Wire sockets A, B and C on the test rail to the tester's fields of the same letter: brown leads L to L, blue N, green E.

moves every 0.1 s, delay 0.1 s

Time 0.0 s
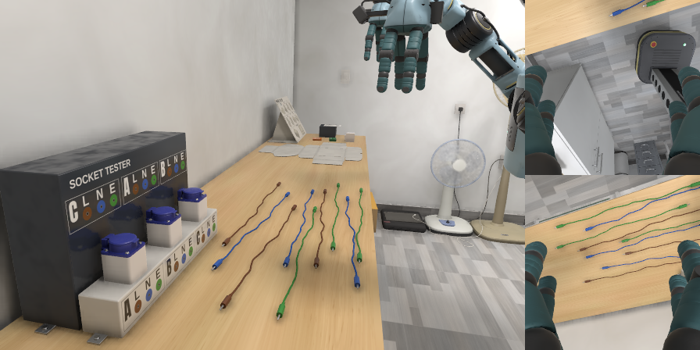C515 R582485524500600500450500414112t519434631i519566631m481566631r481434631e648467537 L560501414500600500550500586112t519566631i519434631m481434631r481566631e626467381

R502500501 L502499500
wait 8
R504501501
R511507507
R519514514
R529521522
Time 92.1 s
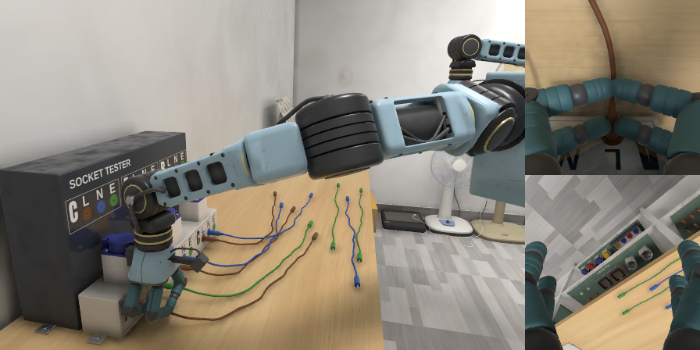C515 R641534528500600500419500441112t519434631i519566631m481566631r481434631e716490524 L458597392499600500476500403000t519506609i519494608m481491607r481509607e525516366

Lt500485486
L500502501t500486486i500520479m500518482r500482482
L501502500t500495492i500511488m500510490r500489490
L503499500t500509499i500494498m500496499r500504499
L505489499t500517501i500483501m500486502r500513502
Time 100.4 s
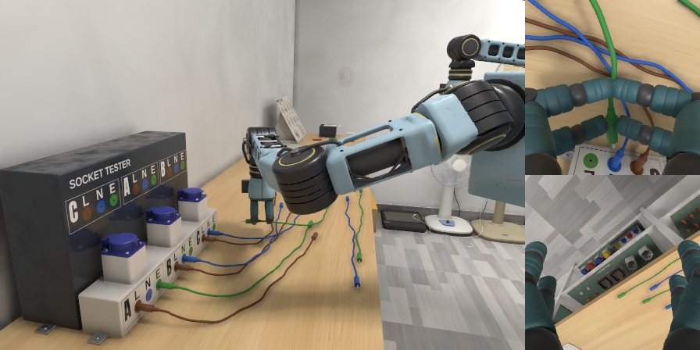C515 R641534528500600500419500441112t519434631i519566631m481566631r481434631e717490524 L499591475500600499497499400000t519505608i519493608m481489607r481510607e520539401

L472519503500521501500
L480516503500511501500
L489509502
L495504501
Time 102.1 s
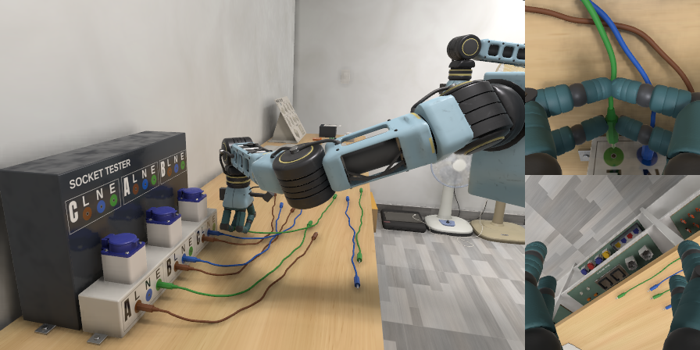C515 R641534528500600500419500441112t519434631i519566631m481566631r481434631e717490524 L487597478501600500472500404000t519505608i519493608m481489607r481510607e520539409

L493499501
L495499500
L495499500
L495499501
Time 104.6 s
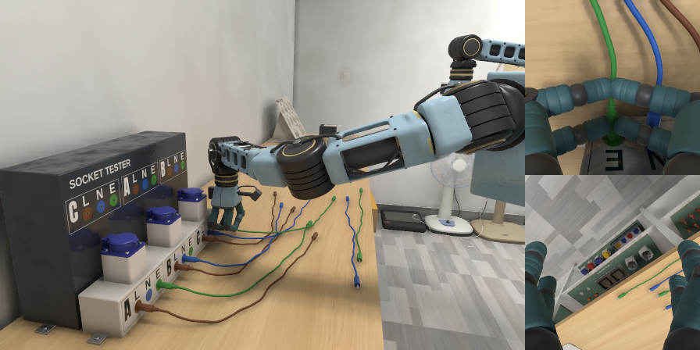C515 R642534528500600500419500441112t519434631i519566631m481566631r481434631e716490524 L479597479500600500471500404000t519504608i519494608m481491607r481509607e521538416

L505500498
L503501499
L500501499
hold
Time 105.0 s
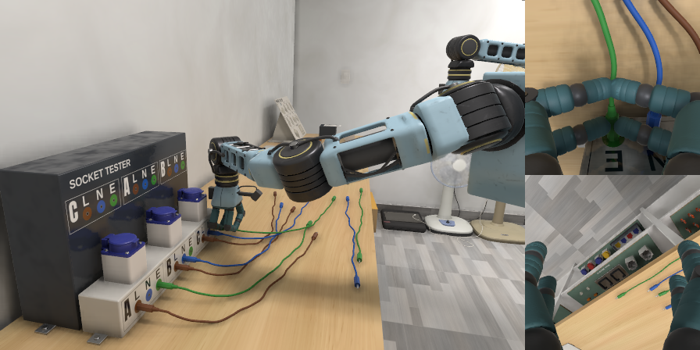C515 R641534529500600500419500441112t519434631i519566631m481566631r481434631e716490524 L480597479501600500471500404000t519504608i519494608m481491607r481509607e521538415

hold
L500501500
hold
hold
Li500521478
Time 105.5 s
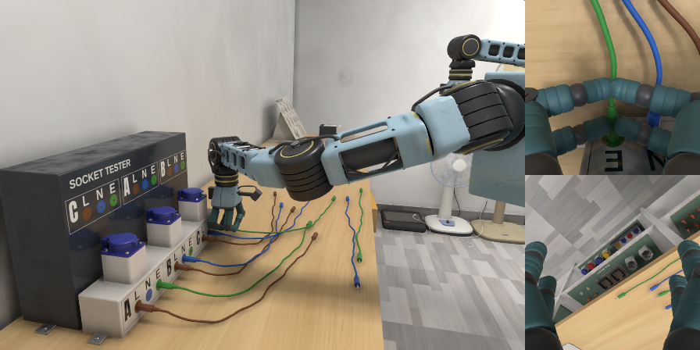C515 R641534528500600500419500441112t519434631i519566631m481566631r481434631e717490524 L480597479501600500471500404000t519504608i519494608m481491607r481509607e521538415

L502500499t500493492i500514486m500513489r500487489
L504491499t500507498i500498496m500499498r500501498
L508480498499498499500t500517501i500485500m500487502r500512502
L522471494500489499500t500519502i500482501m500485502r500515502
L537468489500478500500i500484503e494495471
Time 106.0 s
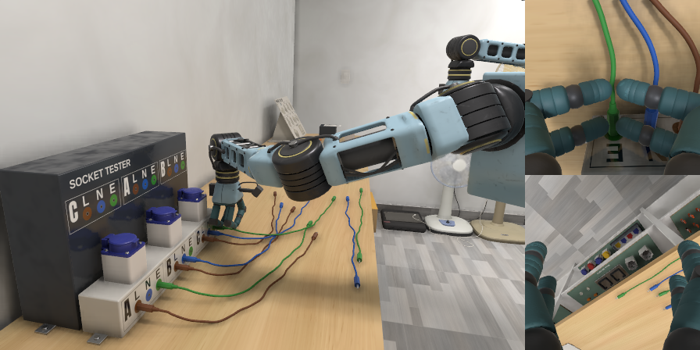C515 R641534529501600500419500441112t519434631i519566631m481566631r481434631e717490524 L481594479501600500473500404010t519514608i519488607m481486607r481514607e521537414

L550476485500467500500t500506501i500492502m500493502r500507502
L556486482499460499500t500501500m500498501r500502501
L558494481499456498500t500499500
L557498481499454498500
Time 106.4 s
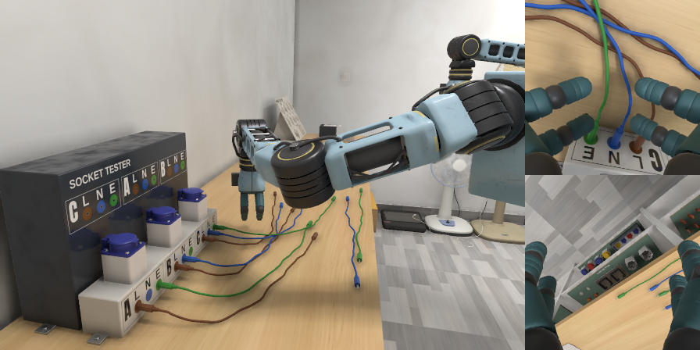C515 R641534528500600500419500441112t519434631i519566631m481566631r481434631e717490524 L498586474500600500512500401031t519524609i519477609m481477609r481523609e519537402

L555499482500454499500
L554499482500454499500
L554499482500454499500
L555499482500454498500e503501483
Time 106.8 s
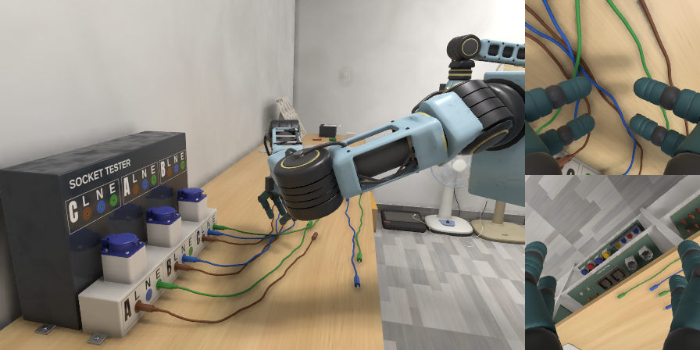C515 R641534528500600500419500441112t519434631i519566631m481566631r481434631e717490524 L517585468500600501563501422030t519523609i519477609m481477609r481523609e520538393

L557500481500455498500e503501486
L558500481500457498500e503502489
L553500482500465499500
L544500485500474499500
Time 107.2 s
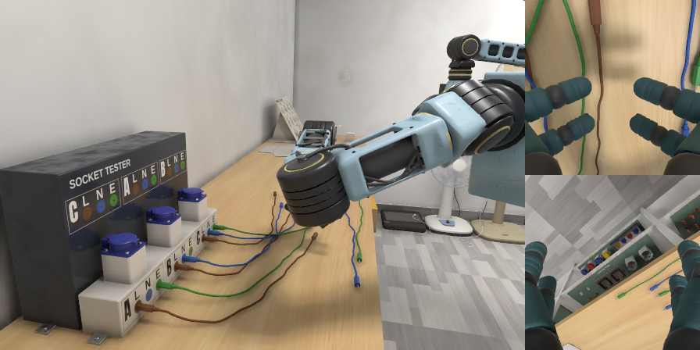C515 R641534528500600500419500441112t519434631i519566631m481566631r481434631e717490524 L536585462500600502594500465030t519523609i519477609m481477609r481523609e521538387

L528500490500484499500
hold
hold
hold
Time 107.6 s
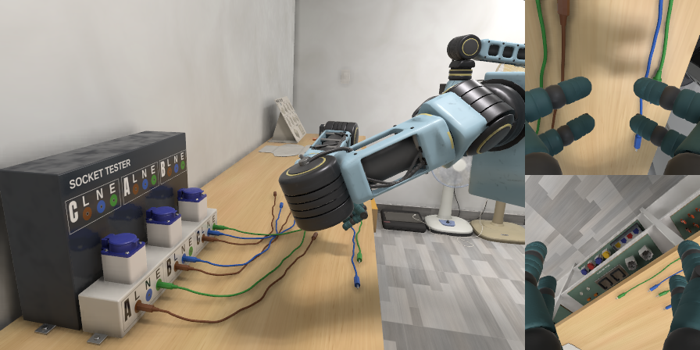C515 R641534528500600500419500441112t519434631i519566631m481566631r481434631e717490524 L545585459500600502598500483030t519523609i519477609m481477609r481523609e522540386

hold
R501499499 L501499499
R501495499e499495500 L501495499e500496501
R501488499e499488500 L501487499e500489501
R500479499e499480500 L501479499e500481502
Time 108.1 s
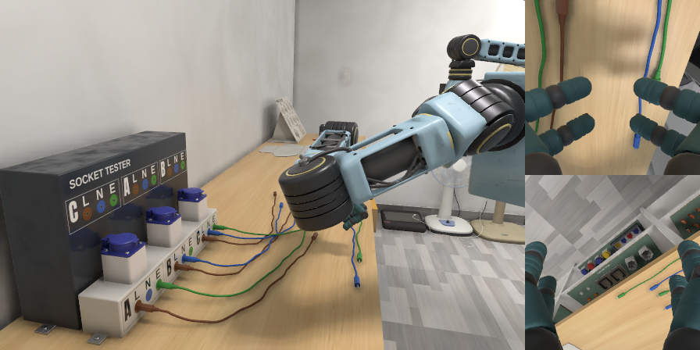C515 R641534529500600500419500441112t519434631i519566631m481566631r481434631e717490524 L545585459501600502598499483030t519523609i519477609m481477609r481523609e522539386

R500471499e499475500 L501471499e499477502
R501471499e499475500 L500472499e500476502
R501473499e499475500 L500473499e500476502
R501476499e499476501 L500476500e500477501
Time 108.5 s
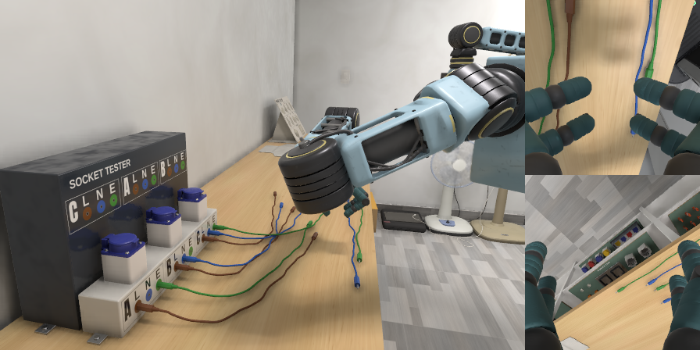C515 R641525529500600500419500441112t519434631i519566631m481566631r481434631e716482523 L545576459501600502598500483030t519523609i519477609m481477609r481523609e522532386

R500476499e499476501 L501476500e500476501
R500476499e499475501 L501476499e500476501
R500476499e500475500 L501476499e500476501
R501481499e500477500 L500481499e501478500
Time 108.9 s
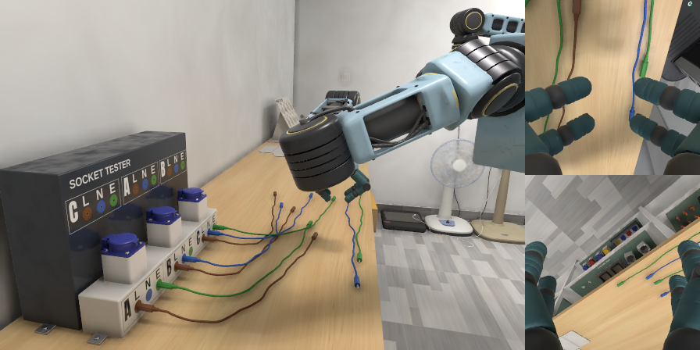C515 R641516529500600500419500441112t519434631i519566631m481566631r481434631e716474524 L545568459501600502598499483030t519523609i519477609m481477609r481523609e522524386

R501489499e501485501 L500489499e501484500
hold
hold
hold
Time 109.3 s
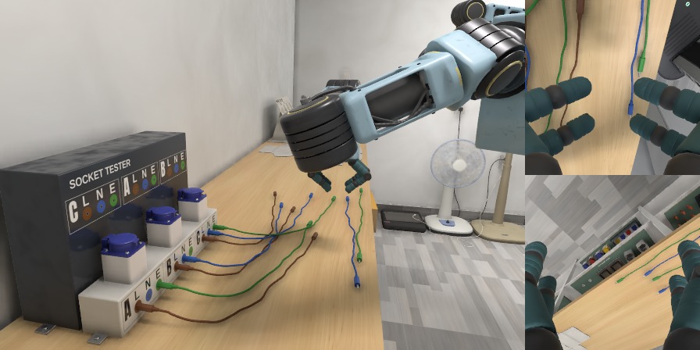C515 R641512528500600500419500441112t519434631i519566631m481566631r481434631e717468524 L545563459501600502598499483030t519523609i519477609m481477609r481523609e522517386

hold
B499501500
B494508500
B486520500
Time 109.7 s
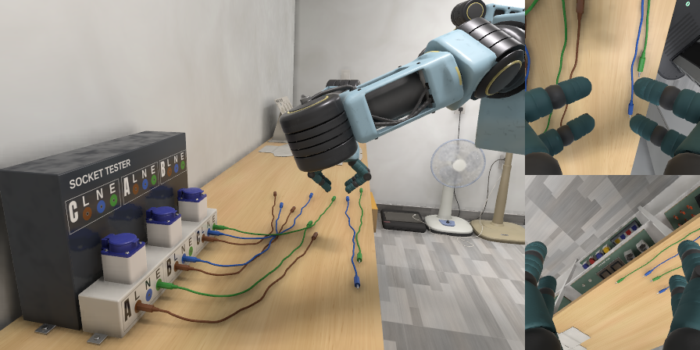C515 R641512528500600500419500441112t519434631i519566631m481566631r481434631e717468524 L545563459501600502598499483030t519523609i519477609m481477609r481523609e522517386

B478532500
B473539500
B472540500
B476533500
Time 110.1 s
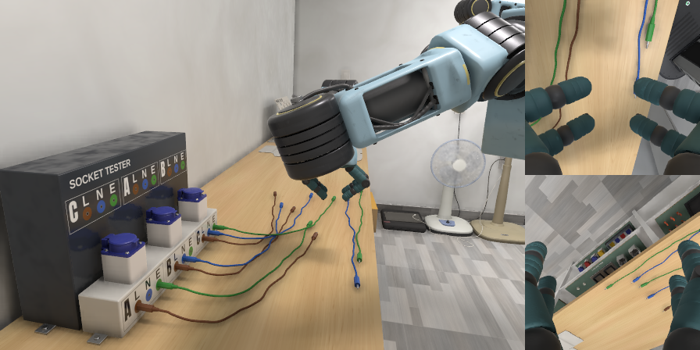C515 R635511511500600500419500441112t519434631i519566631m481566631r481434631e712468510 L540563442501600502598499483030t519523609i519477609m481477609r481523609e517517371

B485520500
hold
hold
L502500505499500500500
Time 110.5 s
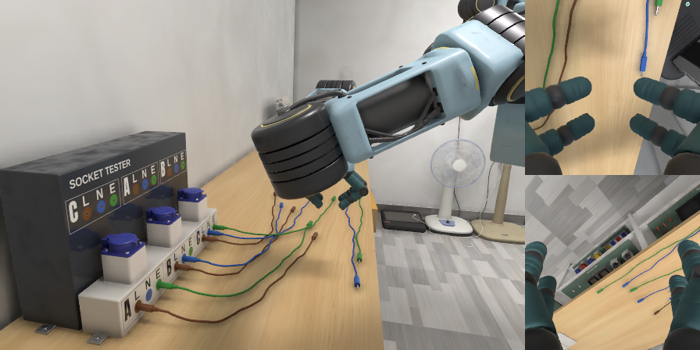C515 R633511502500600500419501441112t519434631i519566631m481566631r481434631e708468498 L537563433501600502598499483030t519523609i519477609m481477609r481523609e514518361

hold
hold
hold
hold
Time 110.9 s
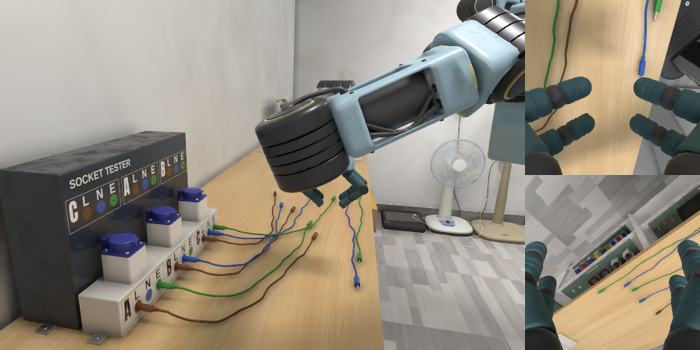C515 R633511503500600500419500441112t519434631i519566631m481566631r481434631e708468499 L537563434501600501598499483030t519523609i519477609m481477609r481523609e514517361

L501499501
hold
hold
hold
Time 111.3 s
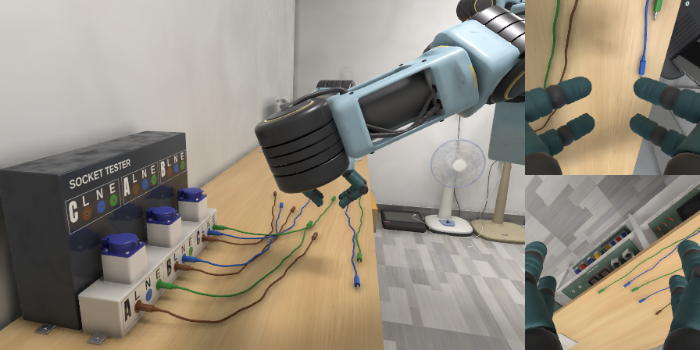C515 R633512504500600500419500441112t519434631i519566631m481566631r481434631e708468499 L537563434501600501598499483030t519523609i519477609m481477609r481523609e514517361

hold
L505507497
L510515497
L517526495
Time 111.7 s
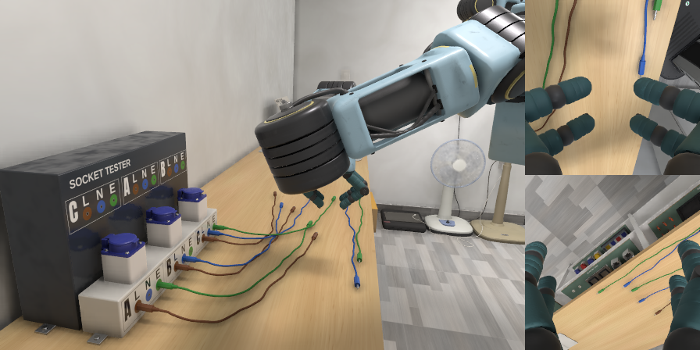C515 R633512503500600500419500441112t519434631i519566631m481566631r481434631e708468499 L538564434501600501598499483030t519523609i519477609m481477609r481523609e514518361

L521532494
L524538491
L525539491
L522535492501500501500
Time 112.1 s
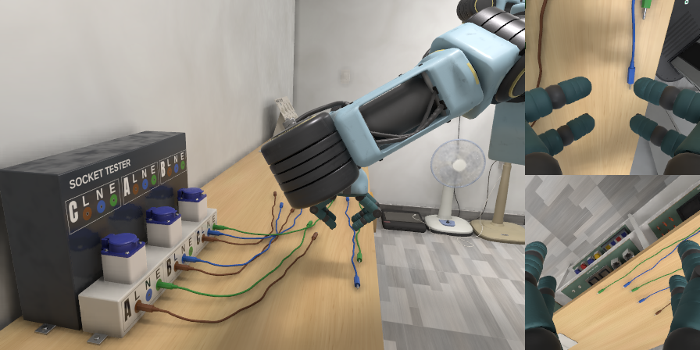C515 R633512504500600500419500441112t519434631i519566631m481566631r481434631e708468499 L545576432501600501598499483030t519523609i519477609m481477609r481523609e516522360

L518529494
L511517496
L506508498
hold
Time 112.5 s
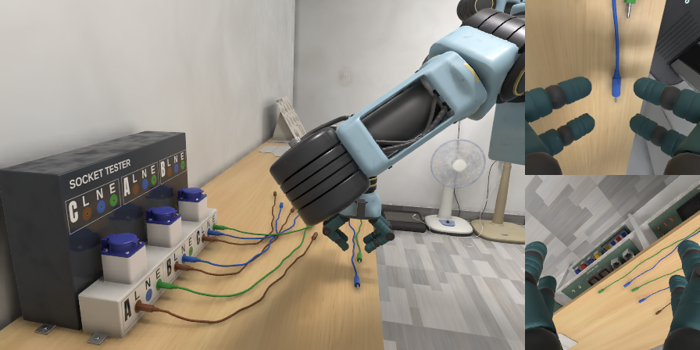C515 R633512504500600500419500441112t519434631i519566631m481566631r481434631e708468499 L550585430500600502598500483030t519523609i519477609m481477609r481523609e519527359

hold
L500499499
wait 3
L499500499
hold
hold
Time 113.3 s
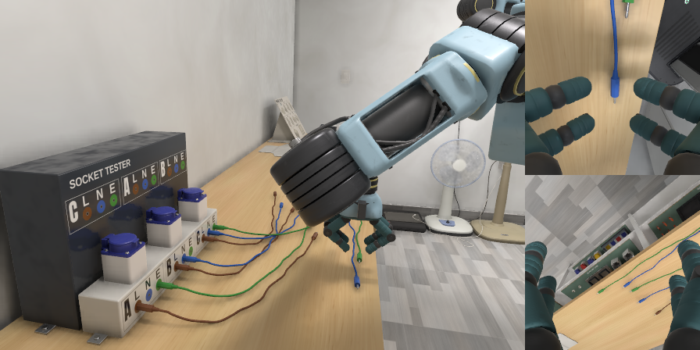C515 R633512504500600500419500441112t519434631i519566631m481566631r481434631e708468499 L551585430500600502598500483030t519523609i519477609m481477609r481523609e519527359

hold
L502509499t500495500i500505500m500505500r500495500
L503519500500501500500
L504528500t500495500i500505500m500505500r500495500
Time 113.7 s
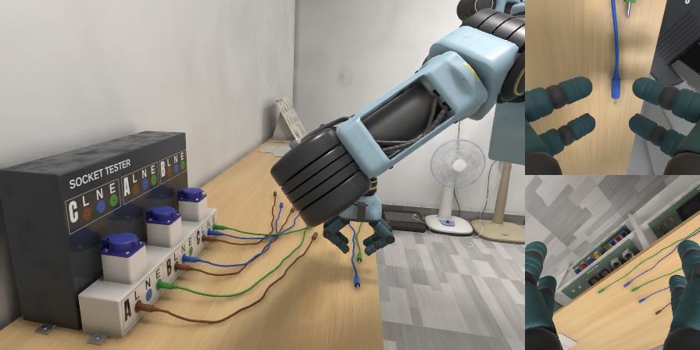C515 R633512504500600500419500441112t519434631i519566631m481566631r481434631e708468499 L551587430500600502598500483026t519521609i519478609m481479609r481521609e519527359

L503532501t500498499i500504498m500503498r500497498
L503531500t500493496i500511494m500511494r500489494
L502528500t500497499i500505498m500504498r500496498
L502522499t500494497i500509495m500509495r500491495
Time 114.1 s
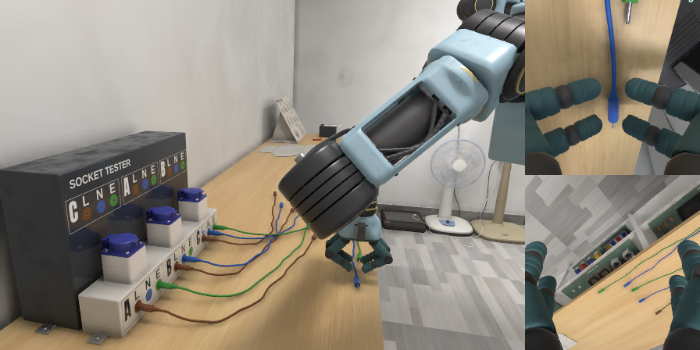C515 R633512504500600500419500441112t519434631i519566631m481566631r481434631e708468499 L551598430500600501598500482013t519515607i519486607m481486606r481514607e522531360

L501516499t500502502i500496503m500496503r500504503
Lt500503502
L500503499
L500501499
